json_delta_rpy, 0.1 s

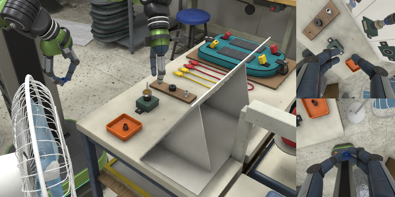R 514 -110 164, 0 0 -100, -8 -100 0, 11, tips 0 -14 145, 12 13 146, -12 13 146. L 691 114 153, 0 0 -100, 80 -60 0, 26, tips 0 22 146, 12 -21 146, -12 -21 147. Base. Camera 1241 -461 647, -58 56 -59, 70 72 -1

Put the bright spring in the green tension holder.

{"right": {"grip": 0.00}, "left": {"position": {"x": 2.3, "y": 23.1, "z": -2.1}, "grip": 0.20}}
